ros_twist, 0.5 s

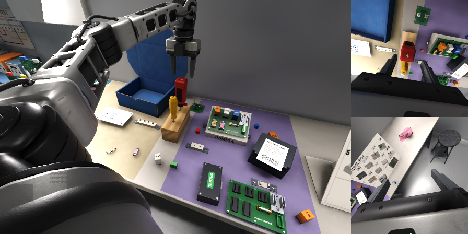R 377 -403 1278, 62 -25 -74, -37 -93 0, 110. L 506 480 1076, 0 -1 -100, 42 -91 1, 62. Base. Head 48 40. Camera 97 64 1344, 51 57 -64, 75 -67 0

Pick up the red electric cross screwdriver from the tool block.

right_twist: {linear: {x: 0.000, y: 0.000, z: 0.000}, angular: {x: 0.00, y: 0.00, z: 0.00}}
right_gripper: {position: 0.110}
left_twist: {linear: {x: 0.000, y: 0.010, z: -0.008}, angular: {x: 0.00, y: 0.01, z: 0.08}}
left_gripper: {position: 0.062}
cmd_vel: {linear: {x: 0.000, y: 0.000}, angular: {z: 0.000}}
head: {pan: 0.00, tilt: 0.00}
